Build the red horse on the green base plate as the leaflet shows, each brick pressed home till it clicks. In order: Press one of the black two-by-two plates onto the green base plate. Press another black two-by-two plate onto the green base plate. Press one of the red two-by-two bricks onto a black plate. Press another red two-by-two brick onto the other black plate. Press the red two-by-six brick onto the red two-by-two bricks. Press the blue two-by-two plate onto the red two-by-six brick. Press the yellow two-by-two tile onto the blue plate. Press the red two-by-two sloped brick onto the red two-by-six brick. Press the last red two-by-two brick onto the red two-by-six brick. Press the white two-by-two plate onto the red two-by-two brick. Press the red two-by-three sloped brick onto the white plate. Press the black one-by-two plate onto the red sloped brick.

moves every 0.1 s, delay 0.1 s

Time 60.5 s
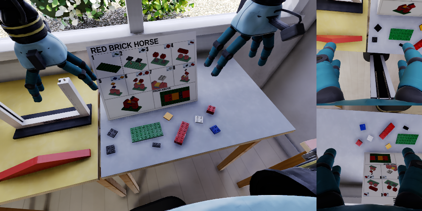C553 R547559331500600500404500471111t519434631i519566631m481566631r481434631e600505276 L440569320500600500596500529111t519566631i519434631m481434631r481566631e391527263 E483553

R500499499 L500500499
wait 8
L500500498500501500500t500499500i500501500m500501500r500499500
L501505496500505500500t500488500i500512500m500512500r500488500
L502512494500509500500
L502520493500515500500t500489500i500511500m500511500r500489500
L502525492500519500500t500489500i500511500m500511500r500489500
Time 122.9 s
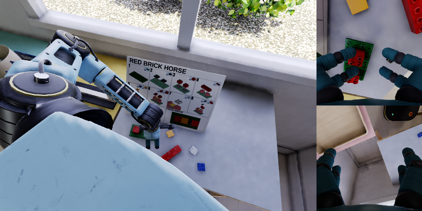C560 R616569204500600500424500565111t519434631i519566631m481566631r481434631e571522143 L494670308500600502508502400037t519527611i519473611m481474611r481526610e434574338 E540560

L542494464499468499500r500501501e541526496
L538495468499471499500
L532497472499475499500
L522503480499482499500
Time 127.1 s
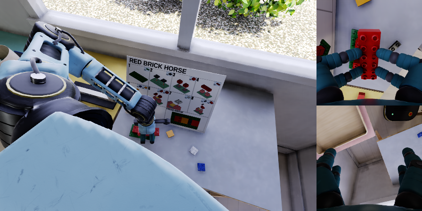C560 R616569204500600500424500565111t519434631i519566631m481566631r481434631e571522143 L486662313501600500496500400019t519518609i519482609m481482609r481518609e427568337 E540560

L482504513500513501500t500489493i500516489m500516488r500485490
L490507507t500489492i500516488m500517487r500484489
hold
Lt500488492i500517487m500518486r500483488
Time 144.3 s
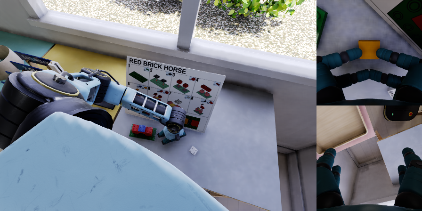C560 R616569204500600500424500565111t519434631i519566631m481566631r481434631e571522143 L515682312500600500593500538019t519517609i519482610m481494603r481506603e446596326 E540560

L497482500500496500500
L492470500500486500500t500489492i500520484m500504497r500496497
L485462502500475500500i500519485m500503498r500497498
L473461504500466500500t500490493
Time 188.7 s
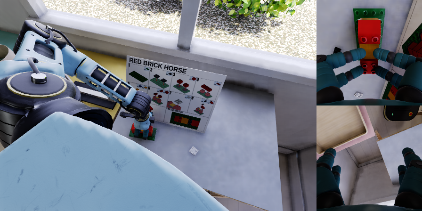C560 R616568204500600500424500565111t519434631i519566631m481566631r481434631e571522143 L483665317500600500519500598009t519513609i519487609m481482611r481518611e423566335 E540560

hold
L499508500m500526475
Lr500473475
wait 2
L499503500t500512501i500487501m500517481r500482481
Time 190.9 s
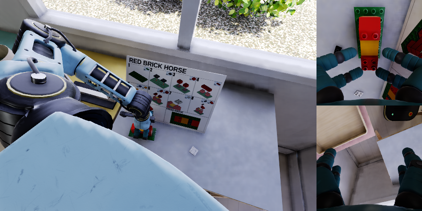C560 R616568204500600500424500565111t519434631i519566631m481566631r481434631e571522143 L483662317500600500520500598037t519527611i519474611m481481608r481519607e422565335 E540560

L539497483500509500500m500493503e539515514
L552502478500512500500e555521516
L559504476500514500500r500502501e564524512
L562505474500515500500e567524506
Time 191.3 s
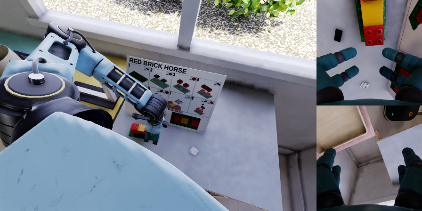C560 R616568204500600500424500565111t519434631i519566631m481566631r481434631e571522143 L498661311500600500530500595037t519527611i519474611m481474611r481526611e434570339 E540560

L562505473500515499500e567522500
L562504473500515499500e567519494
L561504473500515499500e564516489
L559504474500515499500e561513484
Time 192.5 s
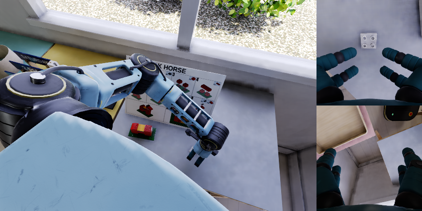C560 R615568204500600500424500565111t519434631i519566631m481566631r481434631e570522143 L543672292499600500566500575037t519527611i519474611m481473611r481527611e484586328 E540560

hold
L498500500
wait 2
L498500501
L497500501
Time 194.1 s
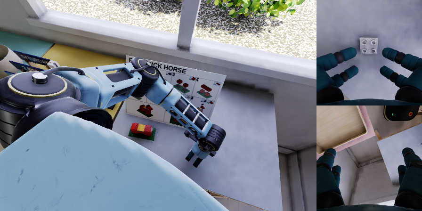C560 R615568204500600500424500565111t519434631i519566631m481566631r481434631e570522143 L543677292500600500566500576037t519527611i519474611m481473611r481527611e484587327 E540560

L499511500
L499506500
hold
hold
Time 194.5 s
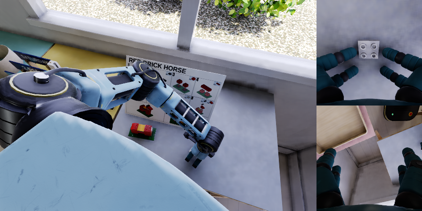C560 R615568204500600500424500565111t519434631i519566631m481566631r481434631e570522143 L543681292500600500566500576037t519527611i519474611m481473611r481527611e484589325 E540560

L499500500
hold
Lt500496498i500504498m500503498r500496498
Lt500490498i500510498m500509498r500490498
Lt500490498m500510498
Lt500494499i500506499m500509499r500494499
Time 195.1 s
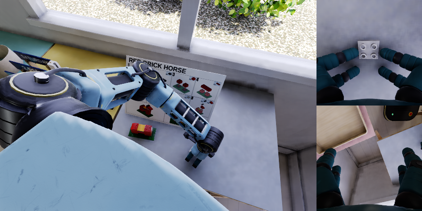C560 R615568204500600500424500565111t519434631i519566631m481566631r481434631e570522143 L543681292500600500566500576026t519521610i519479610m481478610r481522610e484589325 E540560

Lt500495499i500505499m500506499r500494499
Lt500499499i500501499m500501499r500499499
Lt500495497i500508496m500506496r500493496
Lt500491493i500514490m500511491r500488491
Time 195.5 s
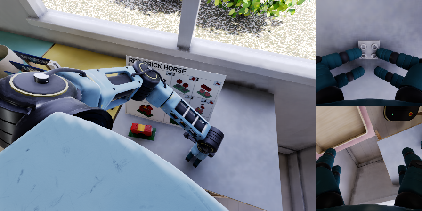C560 R615568204500600500424500565111t519434631i519566631m481566631r481434631e570522143 L543681292500600500566500575020t519517609i519481610m481484609r481516609e484589325 E540560

Lt500488491i500519485m500515488r500485488
Lm500511492r500489492
L499499500t500487491i500520485m500506497r500494497
Lm500504499r500496499
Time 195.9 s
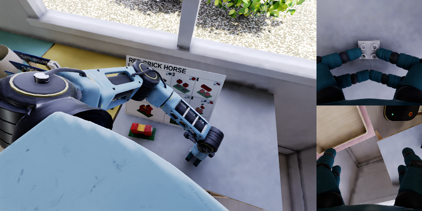C560 R615568204500600500424500565111t519434631i519566631m481566631r481434631e570522143 L543681292500600500566500576019t519517609i519481610m481494601r481506601e484589325 E540560

L498497500500499500500
L496490501
L492483503500498500500
L480479509500495499500
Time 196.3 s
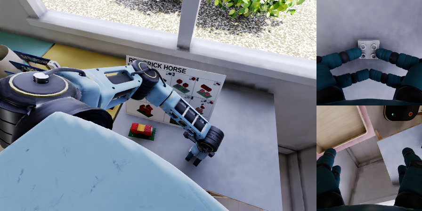C560 R615568204500600500424500565111t519434631i519566631m481566631r481434631e570522143 L542679292500600500565500576019t519517609i519481610m481494603r481506603e484589326 E540560

L466477515500490500500
L451475522500486500500t500488492e455481529
L442472526500483500500
L437470528500482501500
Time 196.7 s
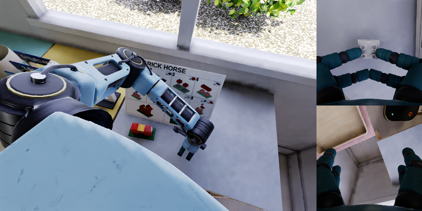C560 R615568204500600500424500565111t519434631i519566631m481566631r481434631e570522143 L530670298501600501555499583019t519517609i519481610m481494603r481506603e473584333 E540560

L435470528500481501500
L436470528499482501500
L439471527499482501500
L445474524500484501500
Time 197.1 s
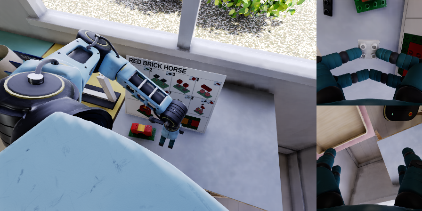C560 R616568204500600500424500565111t519434631i519566631m481566631r481434631e571522143 L509660308501600500535499594019t519517609i519481610m481494603r481506603e450575340 E540560

L453479520500486501500
L465491514500490501500
L477502509500494501500
L488507504500497501500
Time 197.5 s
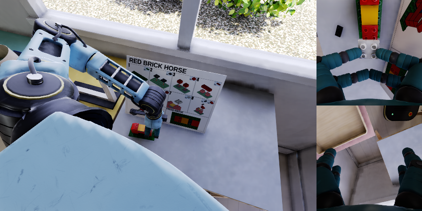C560 R616568204500600500424500565111t519434631i519566631m481566631r481434631e571522143 L494654315501600501520499598019t519517609i519481610m481494603r481506603e429566338 E540560

hold
L498501501
Lt500489493i500520484
hold
hold
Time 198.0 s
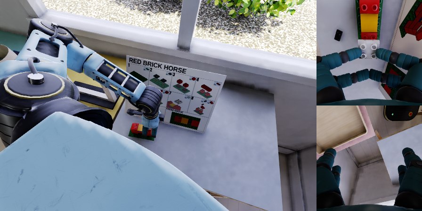C560 R616568204500600500424500565111t519434631i519566631m481566631r481434631e571522143 L492655315500600500519499598019t519517609i519481610m481494603r481506603e427566337 E540560

hold
L500500499
hold
L500500499
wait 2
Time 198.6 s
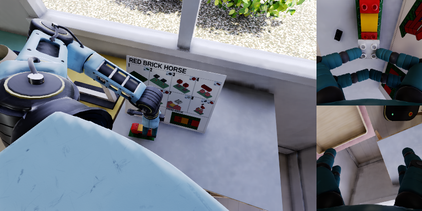C560 R616568204500600500424500565111t519434631i519566631m481566631r481434631e571522143 L492655315500600501519499598019t519517609i519481610m481494603r481506603e427566337 E540560

L498506500498500500500
L498512501497499501500e505501502
L498516501
L499514500
L499510499
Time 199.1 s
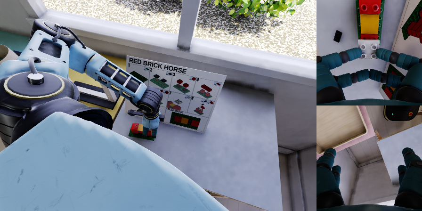C560 R616568204500600500424500565111t519434631i519566631m481566631r481434631e571522143 L492659316499600498518502598019t519517609i519481610m481494603r481506603e429567338 E540560

L499506500
L499504500
L499504499
L499503499
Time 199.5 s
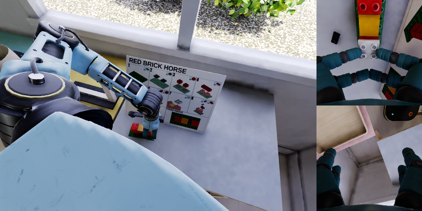C560 R616568204500600500424500565111t519434631i519566631m481566631r481434631e571522143 L492662316499600498518502598019t519517609i519481610m481494603r481506603e430568338 E540560

L499503499
L499504500
L499505500
L499506500
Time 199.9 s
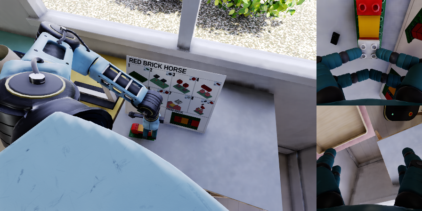C560 R616568204500600500424500565111t519434631i519566631m481566631r481434631e571522143 L492663316499600498518502598019t519517609i519481610m481494603r481506603e430568338 E540560

L499508500
L499508500i500520483
L499508500
Lt500487491i500519486m500505496r500495496
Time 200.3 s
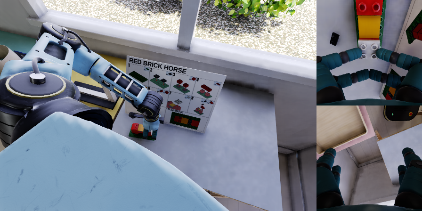C560 R616568204500600500424500565111t519434631i519566631m481566631r481434631e571522143 L492664316499600498518502598019t519517609i519482609m481494603r481506603e431569338 E540560

hold
hold
L499502500t500493496i500511494m500502498r500498498
L499498500t500500501i500501500m500499500r500501500
L499496500t500503500i500498500m500498500r500502500
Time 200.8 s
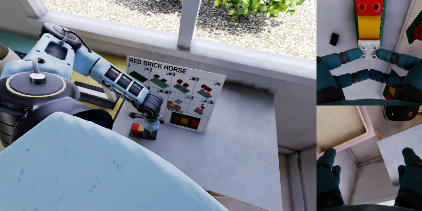C560 R616569204500600500424500565111t519434631i519566631m481566631r481434631e571522143 L492664316498600498518502598020t519517608i519481608m481494603r481506603e431569338 E540560

L499494501t500505500i500496500m500496500r500504500
L498486502t500509503i500491503m500486504r500514504
L496477504i500493502m500484506r500516506
L491466511i500495502m500485506r500515506
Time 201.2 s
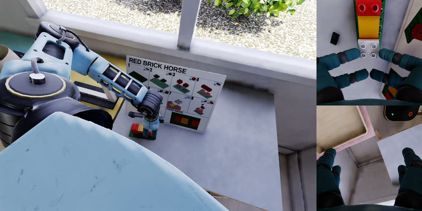C560 R616568204500600500424500565111t519434631i519566631m481566631r481434631e571522143 L491662316499600498518502598028t519522609i519478609m481489604r481511604e429568338 E540560

L486459519500501500500m500490505
L481454528500503500500r500505503
L478452533500505500500r500503502
L475453537500507500500
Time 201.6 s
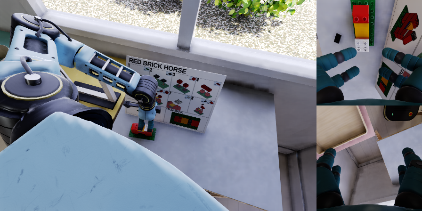C560 R616568204500600500424500565111t519434631i519566631m481566631r481434631e571522143 L488648322500600498519502598037t519527611i519473611m481475611r481525610e420560335 E540560

L474454540500508500500m500499500
L472457542501509500500
L472458543501510500500
L471459544501510500500
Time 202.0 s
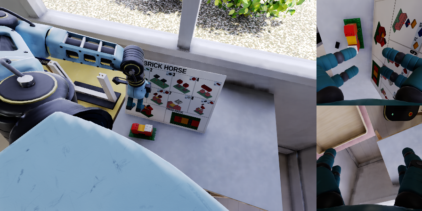C560 R616568204500600500424500565111t519434631i519566631m481566631r481434631e571522143 L479632336500600499528501596037t519527611i519473611m481473611r481526611e408551326 E540560

L470460545501509500500
L470461545501509501500e488496486
L470461545501508501500e493499491
L472464542e496501495
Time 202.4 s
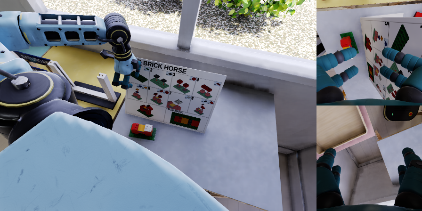C560 R616568204500600500424500565111t519434631i519566631m481566631r481434631e571522143 L469618351500600500539500592037t519527611i519473611m481473611r481526611e401548319 E540560

L474467540500503500500
L477472534
L481477528
L488486517
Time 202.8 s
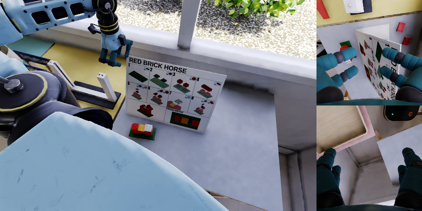C560 R616568204500600500424500565111t519434631i519566631m481566631r481434631e571522143 L460606366500600499543500590037t519527611i519473611m481473611r481526611e401547318 E540560

L494493508
hold
hold
hold
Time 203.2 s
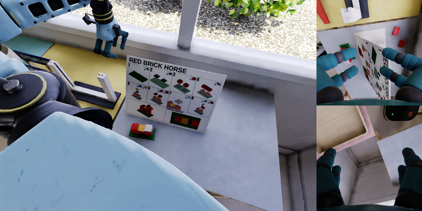C560 R616568204500600500424500565111t519434631i519566631m481566631r481434631e571522143 L457602370500600500544500590037t519527611i519473611m481473611r481526611e401547318 E540560

B504502496
B514508484
B527516469
B538522456
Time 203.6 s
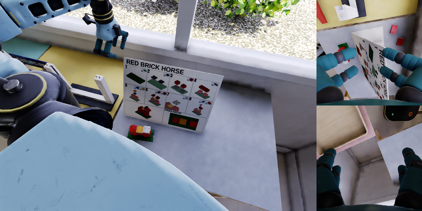C560 R616568205500600501424500565111t519434631i519566631m481566631r481434631e573522145 L457602371500600501543499590037t519527611i519473611m481473611r481526611e400547318 E540560

B544524450
B543524452
B536520460
B523513474
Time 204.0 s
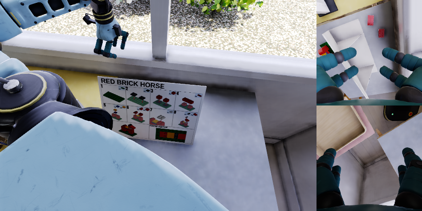C560 R616568204500600499424500565111t519434631i519566631m481566631r481434631e572522140 L457603370500600499543501590037t519527611i519473611m481473611r481526611e399547312 E540560

hold
hold
hold
hold
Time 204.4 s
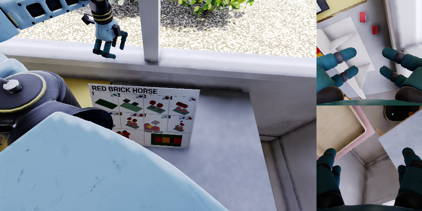C560 R615568204500600500424500565111t519434631i519566631m481566631r481434631e570522143 L457602370500600500543500590037t519527611i519473611m481473611r481526611e400547318 E540560

hold
hold
hold
hold
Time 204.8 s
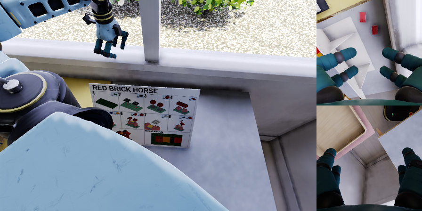C560 R616568204500600500424500565111t519434631i519566631m481566631r481434631e571522142 L457603370500600499543500590037t519527611i519473611m481473611r481526611e401547317 E540560

hold
hold
hold
hold
